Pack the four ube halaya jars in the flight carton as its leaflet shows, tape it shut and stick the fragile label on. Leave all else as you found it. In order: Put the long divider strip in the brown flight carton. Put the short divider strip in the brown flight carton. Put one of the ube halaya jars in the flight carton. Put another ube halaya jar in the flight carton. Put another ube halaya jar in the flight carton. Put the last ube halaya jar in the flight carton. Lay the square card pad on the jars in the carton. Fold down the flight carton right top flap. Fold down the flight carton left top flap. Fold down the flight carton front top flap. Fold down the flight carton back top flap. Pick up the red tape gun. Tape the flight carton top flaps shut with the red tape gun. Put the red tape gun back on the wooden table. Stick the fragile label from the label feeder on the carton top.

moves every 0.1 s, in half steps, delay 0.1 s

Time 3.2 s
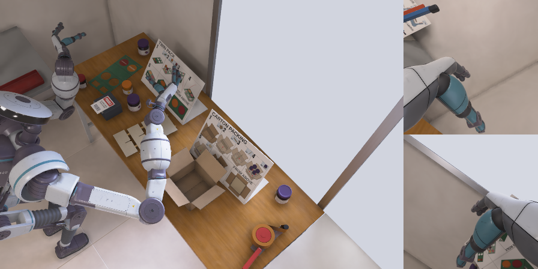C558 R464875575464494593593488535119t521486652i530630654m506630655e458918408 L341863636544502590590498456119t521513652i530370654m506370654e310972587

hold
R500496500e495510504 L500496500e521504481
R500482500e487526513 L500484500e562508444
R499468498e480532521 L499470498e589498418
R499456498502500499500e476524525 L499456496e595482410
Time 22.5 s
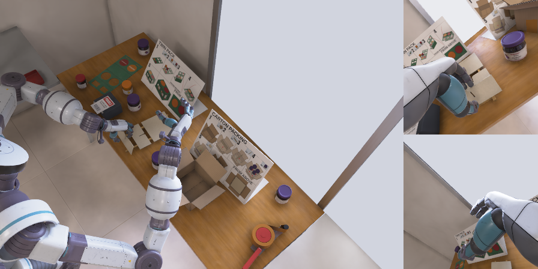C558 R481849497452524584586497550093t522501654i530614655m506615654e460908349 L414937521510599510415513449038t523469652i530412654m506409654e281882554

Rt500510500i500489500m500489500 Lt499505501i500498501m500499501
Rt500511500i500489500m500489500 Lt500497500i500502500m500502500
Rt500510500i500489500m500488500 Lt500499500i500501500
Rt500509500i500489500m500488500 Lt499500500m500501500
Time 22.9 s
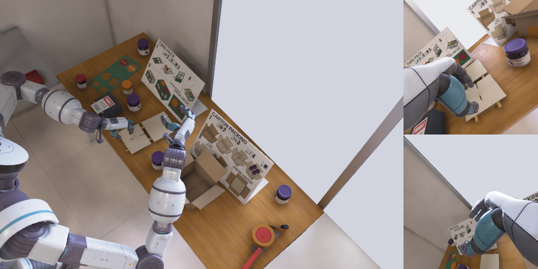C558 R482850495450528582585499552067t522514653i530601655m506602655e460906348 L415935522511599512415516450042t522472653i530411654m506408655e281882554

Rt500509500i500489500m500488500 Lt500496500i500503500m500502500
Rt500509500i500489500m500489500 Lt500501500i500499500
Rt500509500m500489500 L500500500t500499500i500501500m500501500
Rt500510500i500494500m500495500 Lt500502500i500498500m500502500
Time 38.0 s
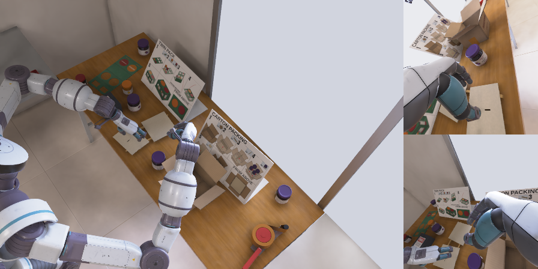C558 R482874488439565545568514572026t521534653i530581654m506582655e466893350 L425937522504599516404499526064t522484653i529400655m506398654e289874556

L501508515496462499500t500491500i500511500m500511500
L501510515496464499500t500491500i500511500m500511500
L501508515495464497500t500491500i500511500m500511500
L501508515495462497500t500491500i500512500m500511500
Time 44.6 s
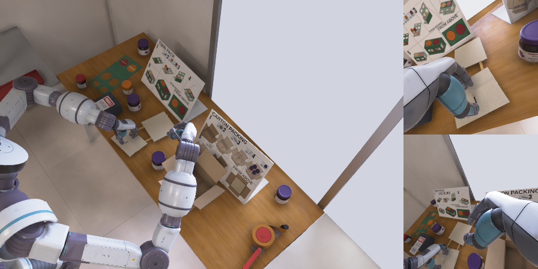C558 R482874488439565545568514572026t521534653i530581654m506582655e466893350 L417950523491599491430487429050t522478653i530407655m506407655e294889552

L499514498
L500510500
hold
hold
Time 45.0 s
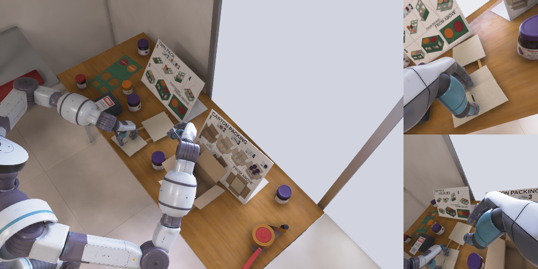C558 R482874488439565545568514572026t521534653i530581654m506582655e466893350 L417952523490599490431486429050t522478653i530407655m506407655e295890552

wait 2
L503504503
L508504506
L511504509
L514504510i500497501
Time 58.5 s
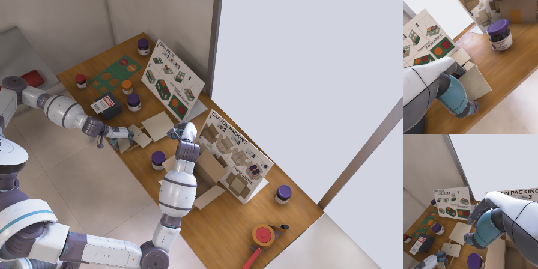C558 R482874488439565545568514572026t521534653i530581654m506582655e466893350 L411953516502600501410502456040t522472652i530413654m506409654e280889552

Lt500495500i500505500m500504500
Lt501494500m500504500
Lt501492499i500505500m500504500
L500502500t501495499i500503500
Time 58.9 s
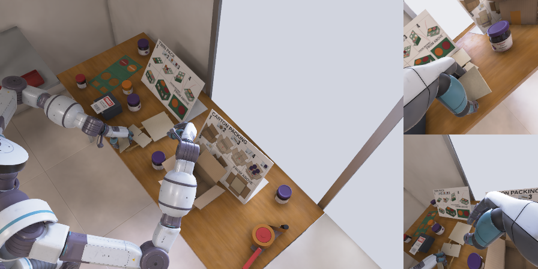C558 R482874488439565545568514572026t521534653i530581654m506582655e466893350 L411952516502600501410502456035t522471653i530416654m506414654e280888552

L500506500t500497500i500502500
L500512500t500498500i499500500
L502514499t500499500m500499500
L502514499t501499500i500499501
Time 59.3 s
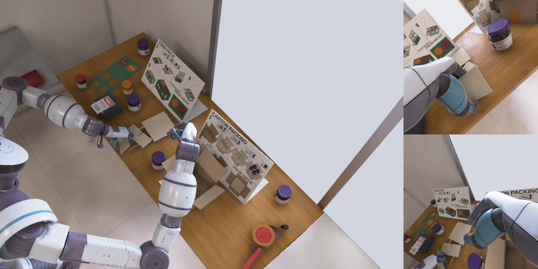C558 R482874488439565545568514572026t521534653i530581654m506582655e466893350 L412954516502600501410502456035t521472653i530416654m506416654e280889552

L501514502t501500500m500499501
L501514502
hold
L502504499i500500499
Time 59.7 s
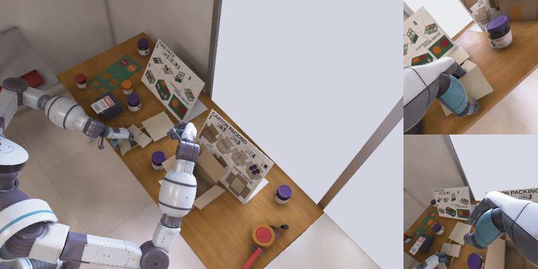C558 R482874488439565545568514572026t521534653i530581654m506582655e466893350 L412956516502600501410502456038t522473653i530415655m506415655e280891551

Lt500499500
L500502500m500499500
hold
Lt500500499m500499500
L503500501t500501500
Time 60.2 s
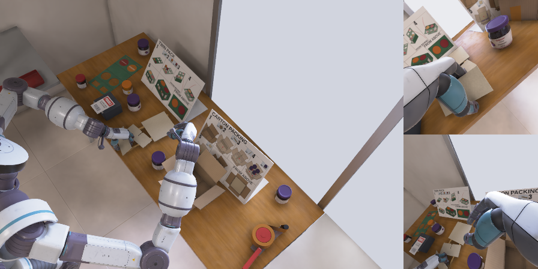C558 R482874488439565545568514572026t521534653i530581654m506582655e466893350 L412956516502600501410502456038t522473653i530415654m506414655e280891551

L504500501i500499500
L505500503t500501500
L505500503t500501500i500498500m500499500
Lt500502500i500498500m500498500
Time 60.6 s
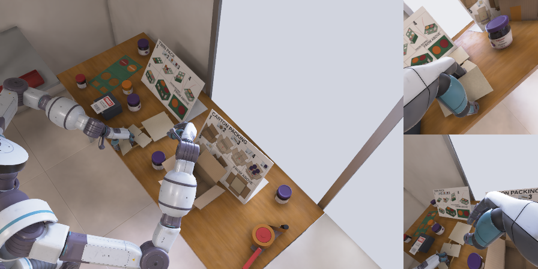C558 R482874488439565545568514572026t521534653i530581654m506582655e466893350 L413956517502600501410502456040t522474653i530414654m506414655e281891551

L503500501t500505500i500494500m500494500
L503500501t500501500i500497500m500497500
L504500501t500504500i500495500m500495500
L504500501t500501500i500498500m500498500
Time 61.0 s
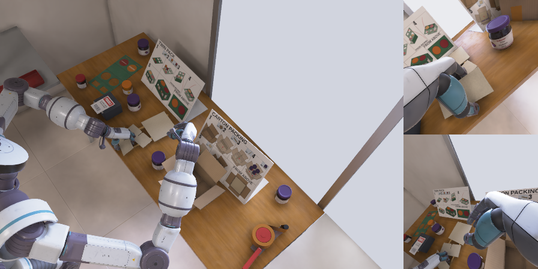C558 R482874488439565545568514572026t521534653i530581654m506582655e466893350 L413956517502600501410502456047t522477653i530410654m506409655e282891551

L503500503t500504500i500495500m500495500
L503500503t500501500i500498500m500499500
L503500503t500504500i500496500m500496500
Lt500502500i500499500m500499500
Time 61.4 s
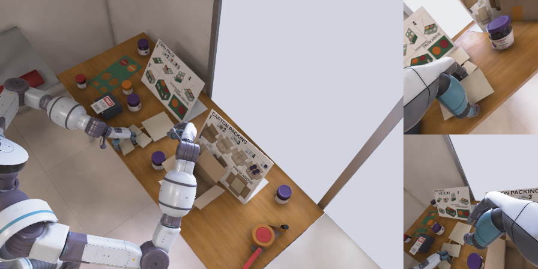C558 R482874488439565545568514572026t521534653i530581654m506582655e466893350 L414956517502600501410502456054t521480653i530405654m505405655e282891551

L503500501t500505500i500495500m500495500
L503500501t500507500i500493500m500493499
L503500501t500510500i500490500m500490499
Lt500510500i500490500m500490500
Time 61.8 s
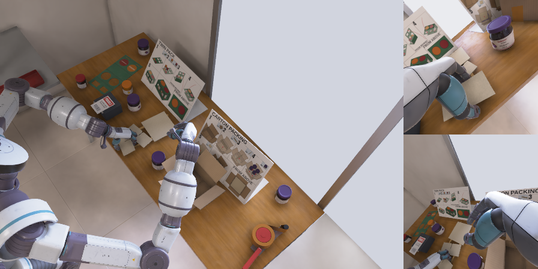C558 R482874488439565545568514572026t521534653i530581654m506582655e466893350 L415956518502600501410502456066t521486653i530399654m505399654e283891551

Lt500506500
Lt500502500
hold
hold
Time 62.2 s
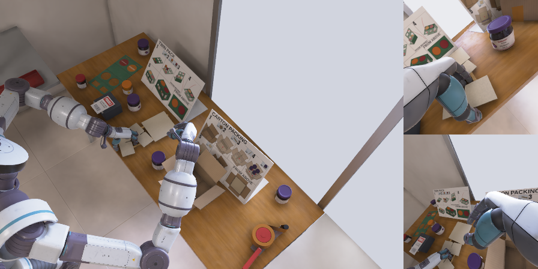C558 R482874488439565545568514572026t521534653i530581654m506582655e466893350 L415956518502600501410502456081t521493653i530391654m505391655e283891551

L497500499500506500500e499490503
L495498497500510500500
L496496499500508500500
L498498501500504500500
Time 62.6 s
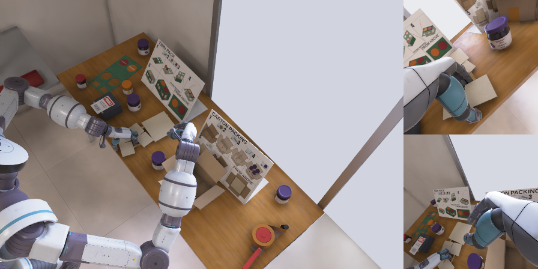C558 R482874488439565545568514572026t521534653i530581654m506582655e466893350 L414956517502600501408502460081t521493653i530391654m505391655e281889552

hold
hold
Lt500497500i500504500m500503500
Lt500493500i500508500m500506500
Lt500490500i500511500m500510500
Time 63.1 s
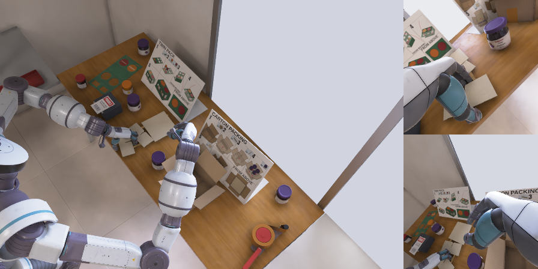C558 R482874488439565545568514572026t521534653i530581654m506582655e466893350 L414956517502600501408502461072t521489653i530397654m505395655e281889552

Lt500488500i500511500m500511500
Lt500496500i500506500m500511500
Lt500499500i500501500m500499500
Lt500496500i500502500m500498499
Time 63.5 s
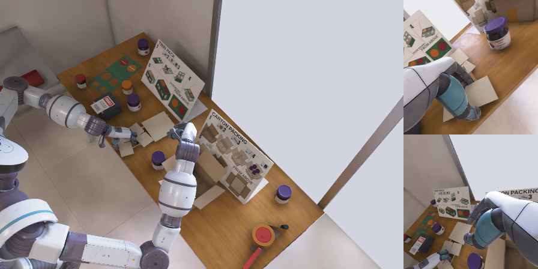C558 R482874488439565545568514572026t521534653i530581654m506582655e466893350 L414956517502600501408502461066t521488653i530401654m505402655e281889552

Lt500494500
Lt500493500i500503500m500501500
hold
hold
L500494500
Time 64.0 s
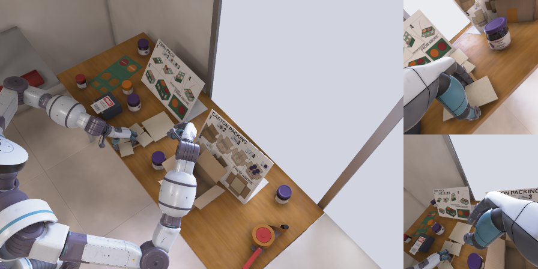C558 R482874488439565545568514572026t521534653i530581654m506582655e466893350 L414956517502600501408502461066t521486653i530400655m505399655e281889552

L500486500
L502480499
L502478499
L500480500
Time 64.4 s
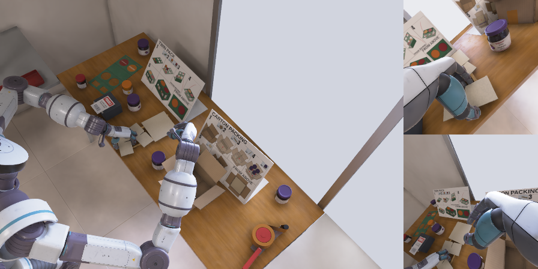C558 R482874488439565545568514572026t521534653i530581654m506582655e466893350 L414953517502600501408502461066t521486653i530400655m505399655e281888552

L500482500
L499488498
hold
hold
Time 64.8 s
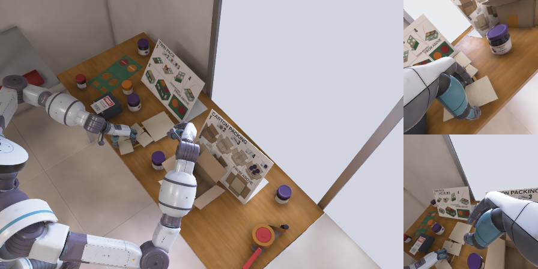C558 R482874488439565545568514572026t521534653i530581654m506582655e466893350 L414950517502600501408502461066t521486653i530400655m505399655e281887553

hold
R501506502508488493500 L501478502
R501514504515478489500 L501452502497502499500e498476507
R502518506518472486500 L504430505496508493500e485460511
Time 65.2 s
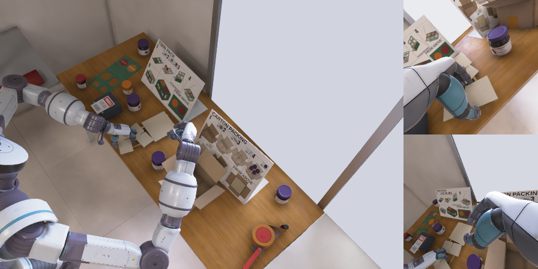C558 R482875488438566543563508578026t521534653i530581654m506582655e466895350 L414945517502600500408502461066t521486653i530400655m505399655e281885553

R502516506518472486500 L507420508490516489500
R500518506518472486500 L509412514486522482500
R502516506518472486500 L509408516482524478500
R502516508518472486500 L512404517482526476500
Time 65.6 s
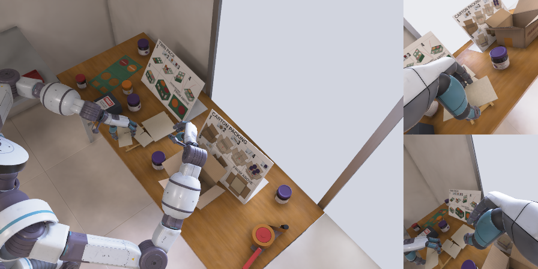C558 R483879489437567540546490588026t521534653i530581654m506582655e464901353 L416927519513599491404510474066t521486653i530400655m505399655e274877555

R501518508518472486500 L513406515482528476500
R502518506518472486500 L517412513482528476500e473466502
R502518506518470486500 L521420506482526476500
R502516506518472486500 L529432499482526476500
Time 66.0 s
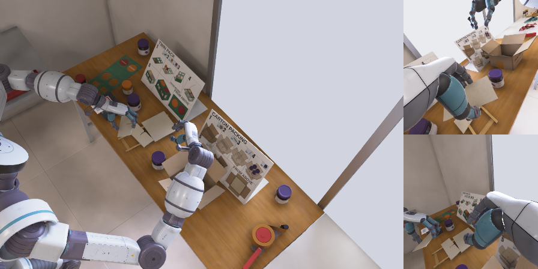C558 R483883491437569536522471593026t521534653i530581654m506582655e462905360 L420907520526593474404526493066t521486653i530400655m505399655e268870555

R500518506517472486500 L535442491480526477500
R502518506517472486500 L542456482480526477500
R502516506518472486500 L551466475482526476500
R502516506518472486500 L560480464482528476500
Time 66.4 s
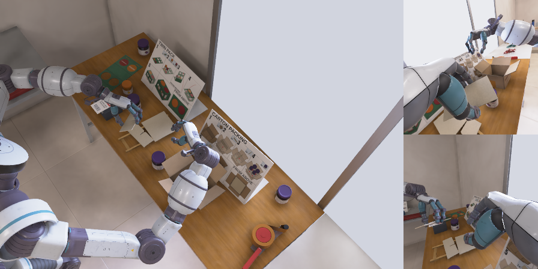C558 R483886491438571533499458591026t521534653i530581654m506582655e460907367 L430897515534584457409541507066t521486653i530400655m505399655e274874555

R502516506516472484500 L564492456482528476500
R502516508516470484500 L569502448482526476500e582582480
R502516506516470484500 L574508442482526476500e592588472
R500516506518472486500 L577512439482526476500e601592463
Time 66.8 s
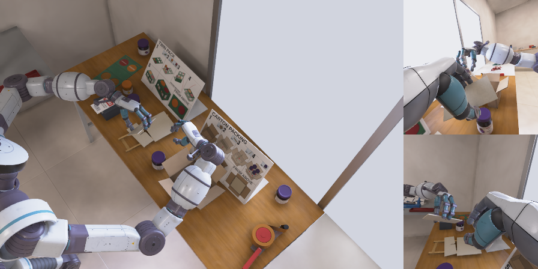C558 R483890493440574529476448582026t521534653i530581654m506582655e460905376 L444897503536571440420556519066t521486653i530400655m505399655e291890552

R501516504517474486500 L577514439482526478500t501495500e607594453
R501510504510482491500 L577510439482526478500e610588443
L571510441484526478500e605574441
L544508462489516485500
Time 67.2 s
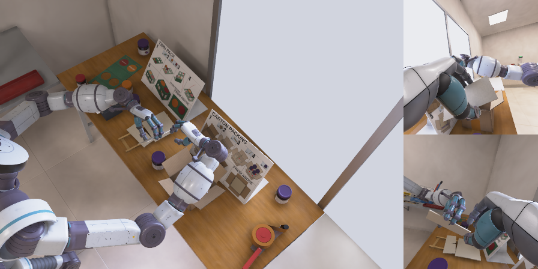C558 R484892493441575528465444575026t521534653i530581654m506582655e459903382 L459898491534558426434570525066t521486654i530400655m505399655e313908541

L516502484
hold
hold
hold
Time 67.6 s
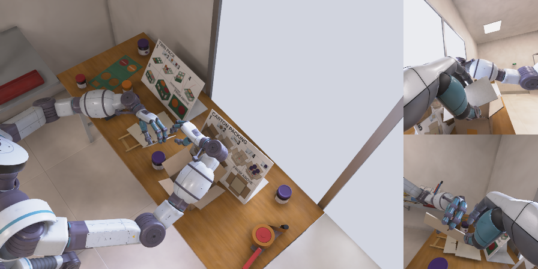C558 R483891493441576528465445575026t521534653i530581654m506582655e459903382 L460898490534557425434571525066t521486654i530400655m505399655e316910538

hold
R504502499 L504502499
hold
hold
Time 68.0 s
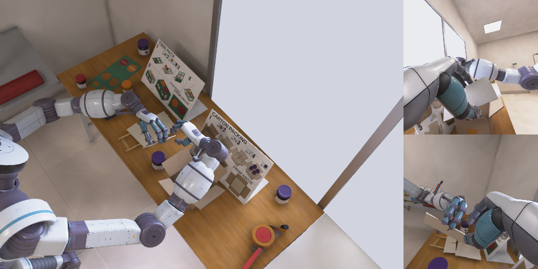C558 R484892493441575528465445576026t521534653i530581654m506582655e459903382 L460898490534557425434571524066t521486654i530400655m505399655e316910538

R500500500 L501500502
hold
hold
R491516505t500503500i500497500m500497500
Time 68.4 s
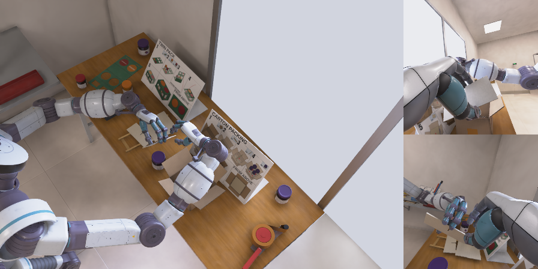C558 R484892493441575528465445576026t521534653i530581654m506582655e459903382 L460898490534557425434571524066t521486654i530400655m505399655e316910538

R480530511498498501500i500498499m500498499
R475538514t501512497i500492498m500495498
R477532514498498501500t500501500i500499500m500499500 L500500500
R478532511t500505499i500498500m500498500
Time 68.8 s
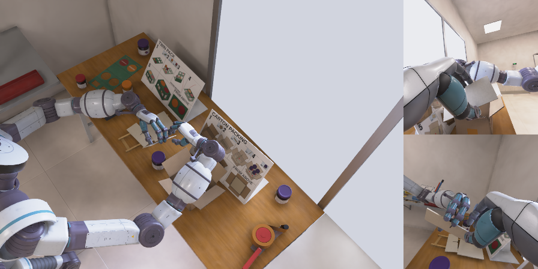C558 R479898495440576526464445576014t522542652i530575653m506578653e457907383 L460898490534557425434571524066t521486654i530400655m505399655e316910538

R480528509t501510497i500494498m500497499
R487518504t500497501i500501501m500500501
Ri500503501m500501501
R498500501t499491503
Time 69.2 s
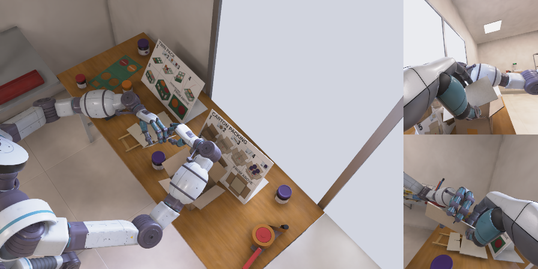C558 R477902497440576526464445576017t522540653i530577654m506578655e456910382 L460898490534557425434571525066t521486654i530400655m505399655e316910538

Rm500501500
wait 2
R500498500
R498498501
hold
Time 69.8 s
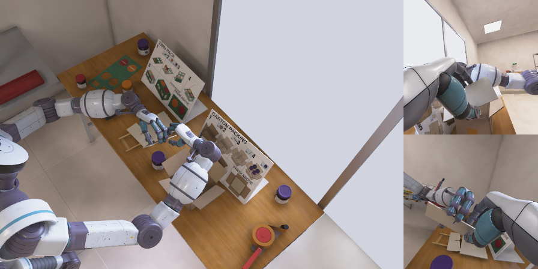C558 R476902497440576526464445576020t521537654i530578654m506578654e456910382 L460898490534557425434571524066t521486654i530400655m505399655e316910538

hold
hold
Rt500505500i500497500m500496500
Rt500507500i500496500m500495500
Ri500496500m500495500
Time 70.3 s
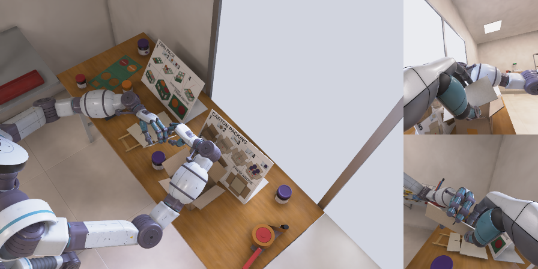C558 R476902497440576526464445576014t522541654i530576654m506575655e456910382 L460898490534557425434571524066t521486654i530400655m505399655e316910538

Rt500506500i500496500m500495500
Rt500505500i500496500m500495500
Rt500505500i500496500m500495500
Rt500505500i500495500m500495500
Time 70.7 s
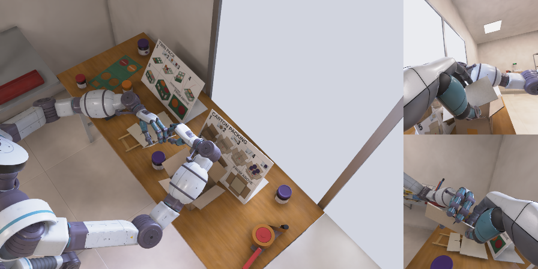C558 R476902497440576526464445576003t522547654i530571654m506570655e456910382 L460898490534557425434571524066t522486654i530400655m505399655e316910538

Rt500500499i500495500m500498500
Rt500500499i500495500m500500499
Rt500506499i500499500m500498499
Rt501513497i500497498m500496498
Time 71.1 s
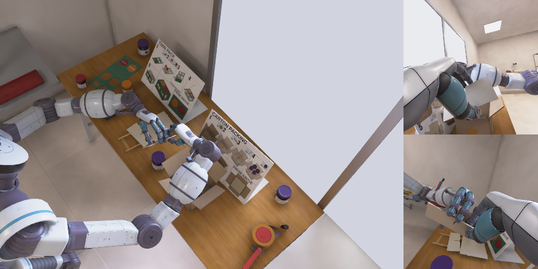C558 R476902497440576526464445576001t522546654i530567655m506568654e456910382 L460898490534557425434571524066t522486654i530400655m505399655e316910538

Rt501518495i500494497m500494498 Lt499495500
Rt501517494i500492496
Rm501493497
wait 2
Lt500497500i500502500
Lt500501500i500501500m500501500
Li500499500m500499500
Lt500501500
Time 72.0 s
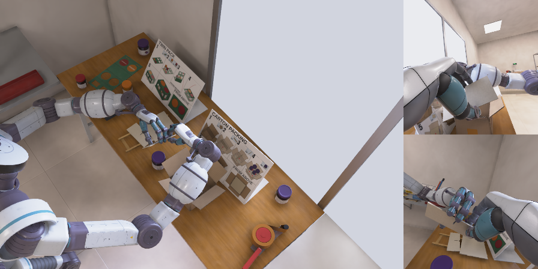C558 R476902497440576526464445576000t522550653i530568654m506568655e456910382 L460898490534557425434571524067t521487654i530400655m505400655e316910538

Lt500501500i500498500m500498500
Lm500498500
Lt500505500i500494500m500494500
Lt500506500i500493500m500492500
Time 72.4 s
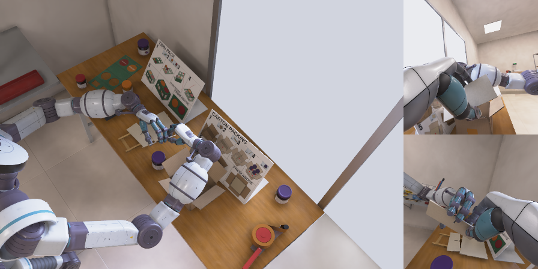C558 R476902497440576526464445576000t522550653i530568654m506568655e456910382 L460898490534557425434571524070t521488654i530398655m505397655e316910538

Lt500505500m500494500
hold
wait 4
L498498501
hold
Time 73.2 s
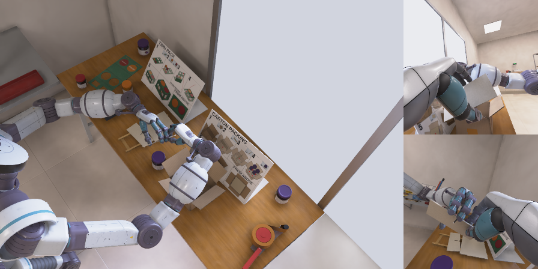C558 R476902497440576526464445576000t522550653i530568654m506568655e456910382 L460898490534557425434571525082t521494654i530391655m505391655e316910538

hold
hold
Rt502514495m500493497 L482478516
R500496500 L465454535501498502500i500502500m500502500
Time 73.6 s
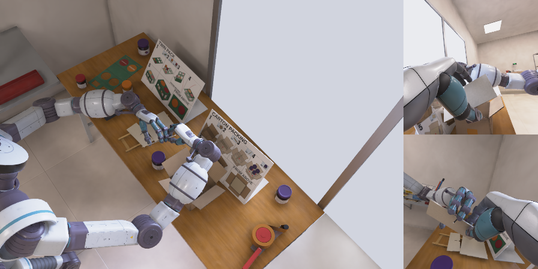C558 R476902497440576526464445576000t522550653i530568654m506568655e456910382 L459897491534557425434571525082t521494654i530391655m505391655e315910539

R501476496497506499500 L459434547505488509500t500501500i500501500m501500500
R503454491494512496500e516486472 L464432545507480515500t500497500i500503500m501501499e440420553
R509428482490522495500e524474457 L468426544510474518500t500500499i500501500m500501500
R513410477485530494500 L470428543511472522500t500501500m500500499
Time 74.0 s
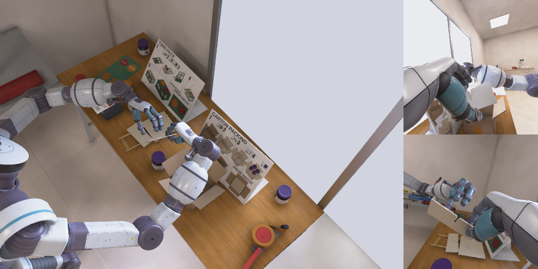C558 R477894495444578527470450581000t522550653i530568654m506567654e458907378 L452883501537564432425564519079t521492654i530394655m506392654e304894549

R513398475485534492500 L470432543511470522500t500498500i500502500m500502500
R513398477484534490500 L472446543511470522500t500498500i500499500m500501500
R513406477485534492500 L473464540511470520500
R517416475485534492500 L476482537511470520500
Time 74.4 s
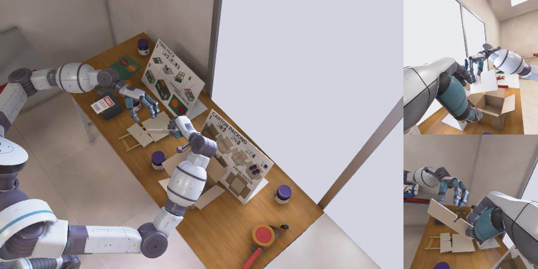C558 R481873490456585530488462592000t522550653i530568654m506567654e465897368 L446872510540574446414550506078t521491653i530393655m506393654e292872556

R520440470485534492500 L480504534511470522500
R522456465485534492500 L482520529511470522500
R525482460485534492500e515466443 L483542526511470522500
R529504459485534492500 L487560523511472522500e486470502
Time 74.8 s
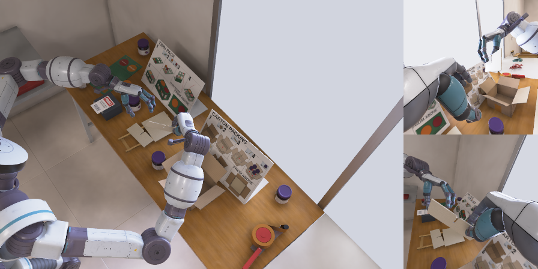C558 R486864483468590529510473596000t522550653i530568654m506567654e468888358 L442877517538584460408537489078t521491653i530393655m506393654e286860558

R534528455482534491500 L488574521511472522500e494484502
R535548453482532491500 L489580518511470522500e504494501
R538564448484532490500 L488582521511470522500
R539572445485532492500 L490580520513470521500
